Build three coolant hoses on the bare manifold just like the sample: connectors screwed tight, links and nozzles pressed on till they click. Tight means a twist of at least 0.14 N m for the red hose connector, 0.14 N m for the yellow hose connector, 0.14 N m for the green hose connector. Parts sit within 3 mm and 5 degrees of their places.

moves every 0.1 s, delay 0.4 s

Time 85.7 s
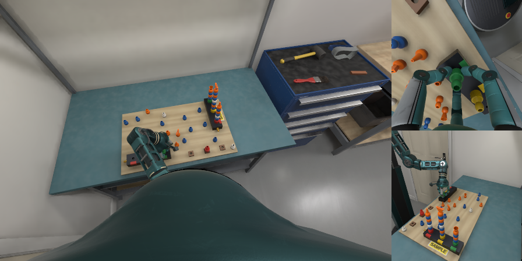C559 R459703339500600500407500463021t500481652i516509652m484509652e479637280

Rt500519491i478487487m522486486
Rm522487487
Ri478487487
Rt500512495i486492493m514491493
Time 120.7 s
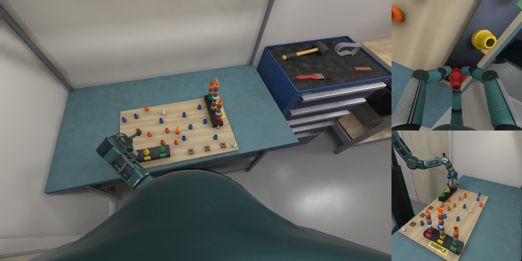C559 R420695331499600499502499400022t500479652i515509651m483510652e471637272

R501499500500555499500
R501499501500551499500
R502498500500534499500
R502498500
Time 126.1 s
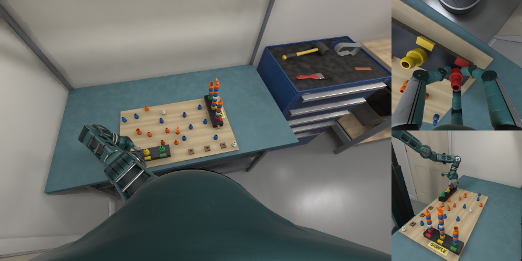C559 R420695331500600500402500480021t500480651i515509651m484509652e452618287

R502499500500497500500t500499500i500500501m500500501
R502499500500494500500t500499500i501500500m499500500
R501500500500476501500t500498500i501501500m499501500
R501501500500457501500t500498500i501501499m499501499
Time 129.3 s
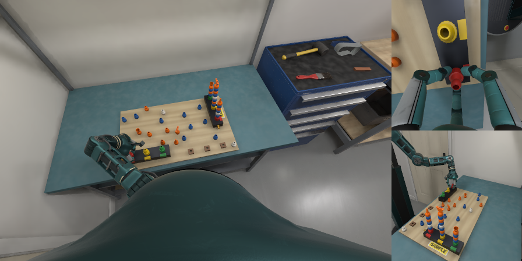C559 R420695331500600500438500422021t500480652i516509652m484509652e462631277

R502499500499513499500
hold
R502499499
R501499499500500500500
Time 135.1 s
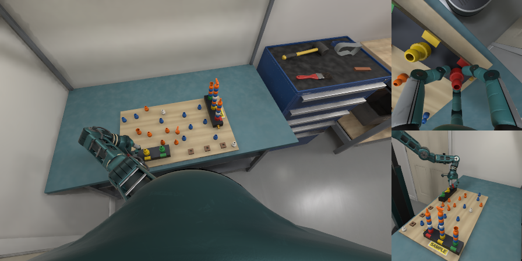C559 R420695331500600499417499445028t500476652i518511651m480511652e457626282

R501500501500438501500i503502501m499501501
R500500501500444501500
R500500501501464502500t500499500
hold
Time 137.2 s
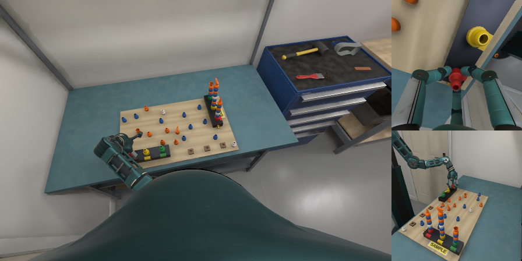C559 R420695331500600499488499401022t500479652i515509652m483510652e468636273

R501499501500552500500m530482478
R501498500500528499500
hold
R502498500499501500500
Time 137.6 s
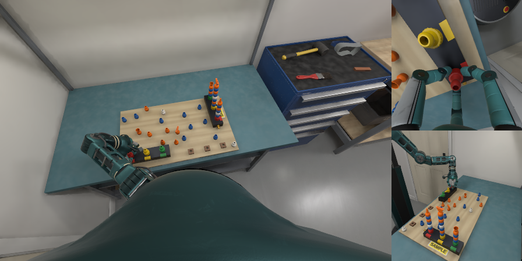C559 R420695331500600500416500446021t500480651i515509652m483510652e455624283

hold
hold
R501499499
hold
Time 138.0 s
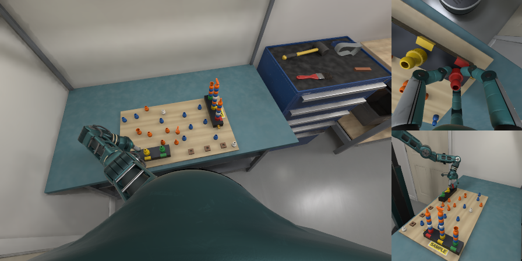C559 R421695331501600500402501479021t500480651i515509652m483510652e452618287

hold
hold
R501499500500499500500t500516492i480489487m521487487
R501499500500498500500t500504499i495497498m505497498
Rt500499500i501500500m499500500
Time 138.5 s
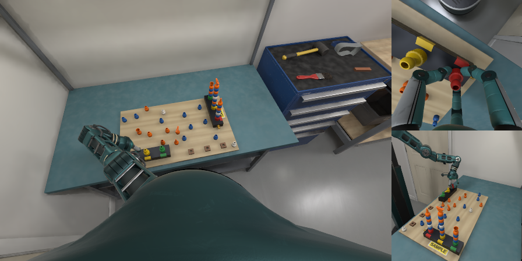C559 R420695331500600500402500480021t500480651i515509652m483510652e452618287

R501499500500494501500t500499500
R501500500500474501500t500498499i501501499m499501499
R500500500500451501500i501501499
R501500500500439500500t500498500m499501500
R501499500501438500500t500499500
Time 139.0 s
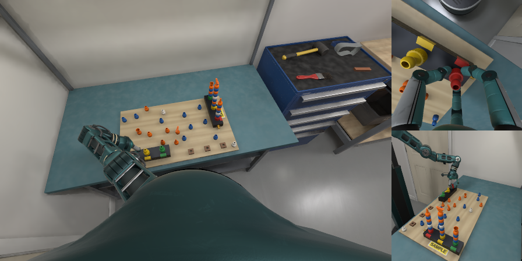C559 R420695331500600500402500478025t500478652i517510652m481511652e452619287

R501500500501438500500t500501500
R500501500500438501500i502501500
R500500500500439501500t500500501i503502500m499501500
R500500500501442501500i503501501
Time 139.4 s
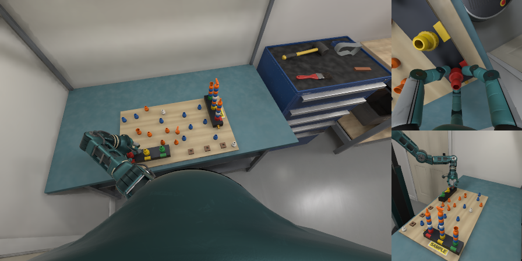C559 R420695331500600499437499422028t500476651i518510652m480511652e463632277

R500500501501462501500
R500500501501484501500
Rt500499500
hold
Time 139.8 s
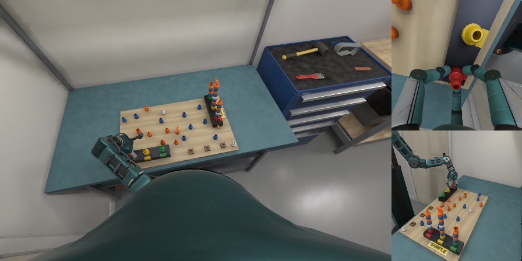C559 R420695331501600499519499402030t500477652i520512651m480512652e474639271

Rm499500500
hold
Rt500504500i496498500m503498500
R501500499499501500500
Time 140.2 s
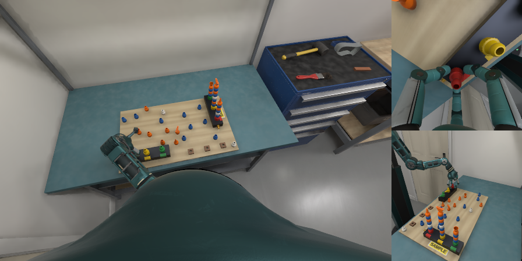C559 R420695331500600501542500409032t500476652i521512652m479512652e476640270

Rt500504500i496498500
R500500500500502500500t500499500i496497500m504498500
R500500500500512500500i496498500
R500501499500533500500t500504499i496497498m503498499
R500500500500551499500t500515494i484491490m515491491
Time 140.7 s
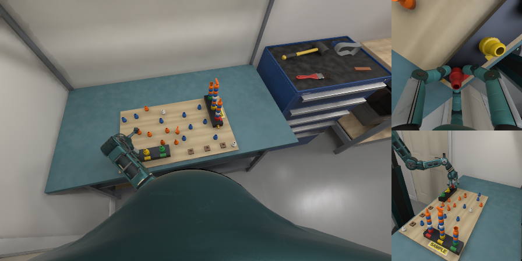C559 R420695331500600500541500409027t500478653i518511652m481511652e476640270

R499500501500560499500t500522490i477486484m523487485
R499500501500562499500t500524487i474485482m527485482
R499499501500563500500t500526486i472484480m529483480
R500499501500563500500t500526485i471483478m530483478
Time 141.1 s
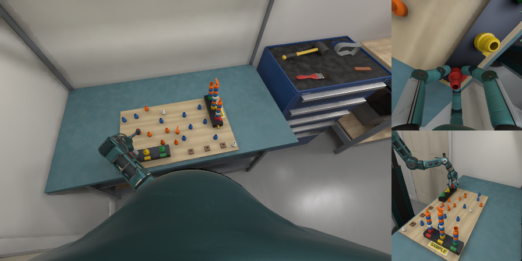C559 R420695331500600500512500401024t500477653i516509653m483510652e471638272

R500499501500562500500
R501499501500553499500i471484479
R502498501500531499500
hold
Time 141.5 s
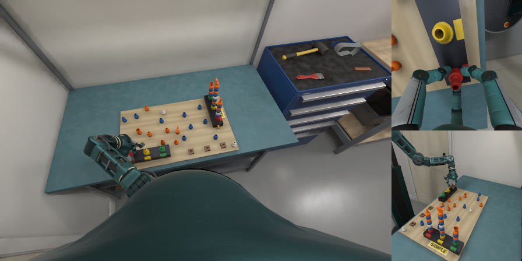C559 R420695331499600500431499427021t500479652i515508651m484509651e459628280

hold
R502499500500500500500
hold
hold
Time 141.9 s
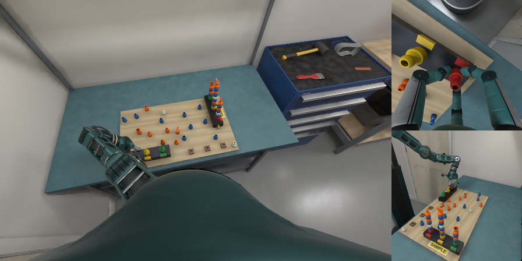C559 R421695331500600501402501479021t500480652i515508651m484509651e453618287

hold
Rt500525487i473485481m528484480
R502499500499499501500t500513494i486492492m515491492
R502499500499498501500t500499500i499500500m501500500
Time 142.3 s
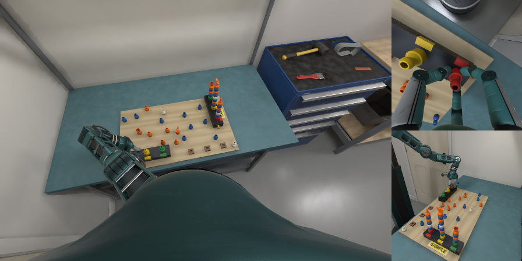C559 R420695331501600501402501480021t500480652i515508651m484509651e452618287

Ri501500500m499500500
R502499501499494500500t500499500i501501500m499501500
R501500501499473500500t500498499i501501499m499501499
R500501500500452501500t500498500
R501501499500440501500t500499500
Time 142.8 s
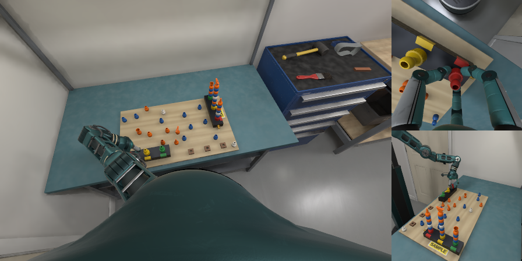C559 R420695331500600500402500479025t500478652i516509652m482510652e452619287

R501499499500438501500
R501499500501437500500
R501500500501437501500
R500501500500439501500i503502500m499501500
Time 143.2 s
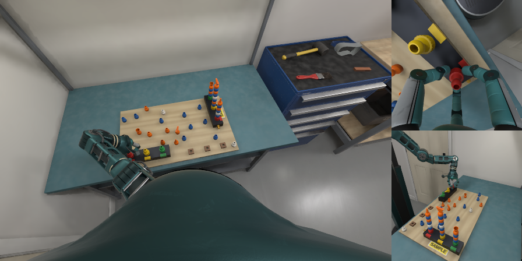C559 R420695331500600499429499430028t500476652i518510651m481511651e460629279

R500501500500443501500
R500500501501462501500i502501501m499501501
R500500501501484501500
hold
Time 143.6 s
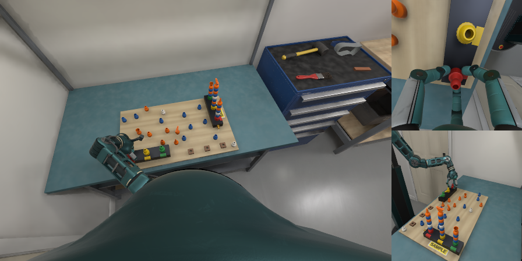C559 R420695331501600499509499400028t500476652i518510651m481511651e472638272

Rt500499500i501500500
Rm499500500
hold
hold
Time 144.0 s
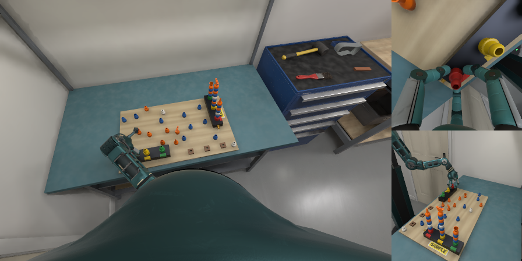C559 R420695331501600500542500409031t500476652i520512652m479512652e476640270

R499500499
hold
hold
hold
Rt500504500i497498500m504498500
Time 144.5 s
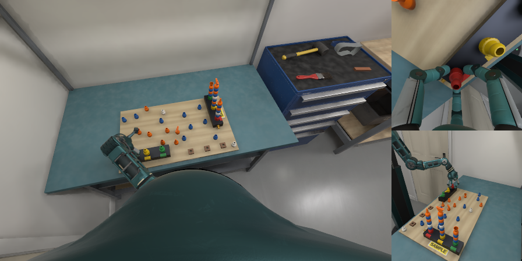C559 R420695331500600500542500409033t500475652i521512652m479512652e476640270

R500499501500501500500
R500499501500502500500i497498500m504498500
R500500500500506500500t500499500i496498500m504498500
R500500499499524500500i501500500m504498500
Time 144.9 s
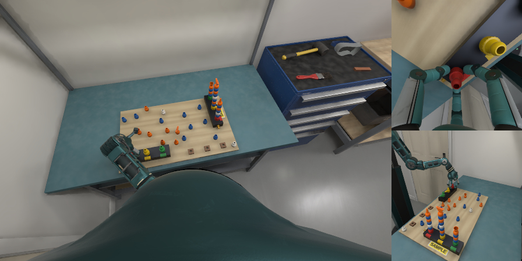C559 R420695331500600500542500409031t500476652i521512652m479512652e476640270

R500500499499545500500t500505498i495497497m506497497
R500500500500558500500t500516493i483490490m517490490
R499500501501562499500t500525487i472484481m527484480
R500500501500562499500t500527486i471483480m529483478
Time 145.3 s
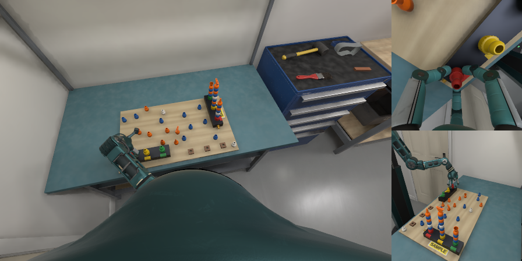C559 R420695331500600499528499404026t500477652i518510653m483510653e474639271

R500499501500562500500t500526486
R500499501500562500500i473484481
R501499500500559499500
R501499500500540499500
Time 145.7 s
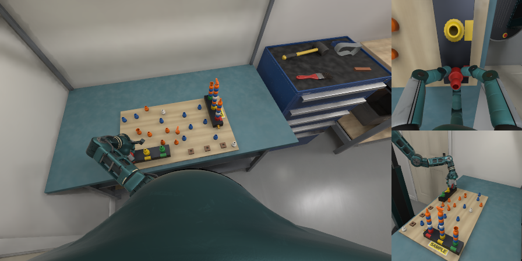C559 R420695331500600499447499415021t500479652i515509651m485509651e463632276

R502498500500518499500
hold
Rt500523488i475485484m526484482
R501499499500500500500t500526486i473484481m528483479
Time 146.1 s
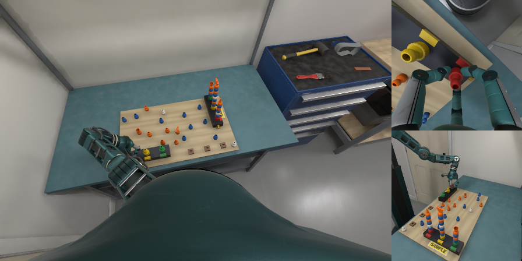C559 R420695331500600500403500476021t500479652i515509651m485509651e452619287

Rm528483479
Rm528483479
Ri473484481m528483479
Rt500523488i475485483m526484482
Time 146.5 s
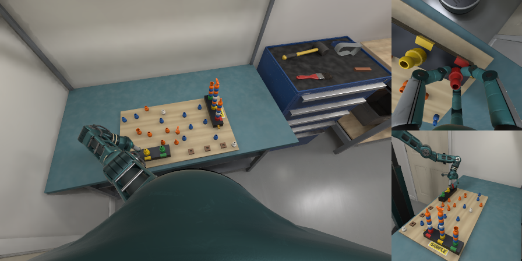C559 R420695331500600500402500480021t500479652i515509651m485509651e452617288

R502499499500499500500t500511495i488493493m512492493
R502499499500498500500t500499500i500500501m500500501
R502499499499497500500i501500500m499500500
R502499499499496500500t500499500i501501500m499501500
R501500500500482501500t500499500i501501499
R500501500500462501500
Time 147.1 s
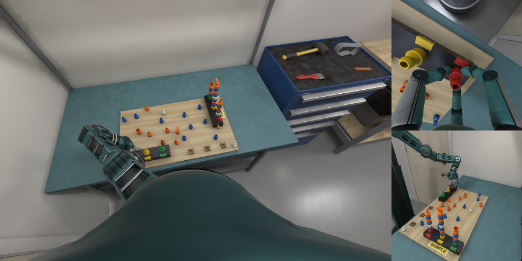C559 R420695331500600500402501480023t500478652i516509651m484509652e452618287

R500501499500448500500m501500499
R500500499500444500500t500501500
R501500500501444501500m500500499
R501500500501444501500
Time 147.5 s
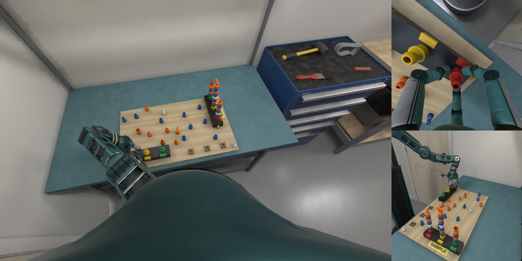C559 R420695331500600499411499455027t500477652i518510651m482511652e455623283

R501500500500444501500
R500500500500445500500
R500500501501460501500t500501499
R500500501501481501500
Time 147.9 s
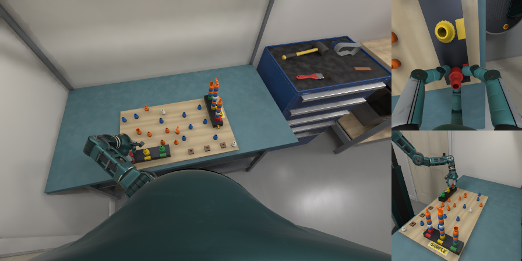C559 R420695331500600499470499405027t500477652i518510651m482510651e467635274

hold
hold
R500500500500502500500t500499501i503502501m498501501
Rt500502501m502499501
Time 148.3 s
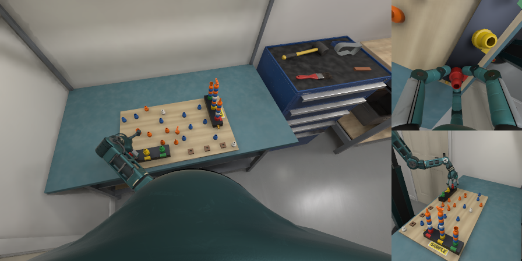C559 R420695331500600500525500403027t500478651i519511651m482511651e474639271

R500500500500502500500t500503501
R500501500500505500500t500504500
R500501499500521500500t500501500m501500500
R501501499500539500500t500509496i489494496m511493494
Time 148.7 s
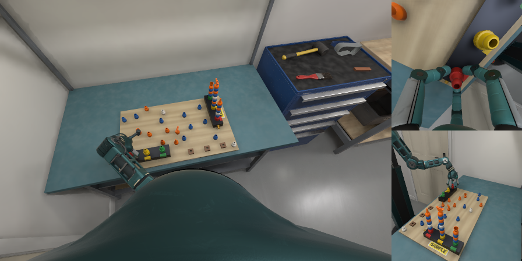C559 R420695331500600500524500403029t500477652i520512652m481511652e474639271

R501500499500549499500t500515492i482490491m518489489
R501500500499551499500t500517492i482490491m519489489
R501500499499551499500t500519490i481489489m521488486
R501499499500551500500t500522489i478487486m524486484
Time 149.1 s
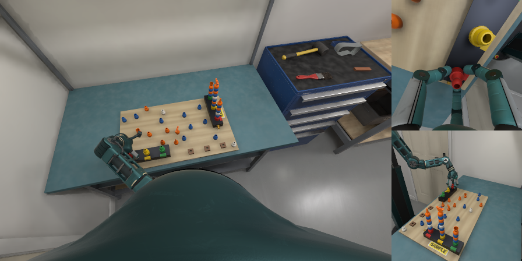C559 R420695331499600500496500400025t500479653i520511651m484509652e471638272

R501499499500551499500t500525486i475485483m527484480
R501499499500549499500t500527484i472484480m530482477
R501499498499540500500t500529482i468482476m533480473
R501499497499528500500m532481474
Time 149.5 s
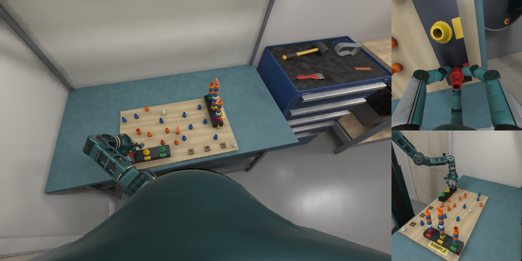C559 R420695331499600500431500428022t500480652i517510650m485509651e460629278

R501498497499515500500m532481474
hold
hold
R501499498500500500500i467480475m531482475
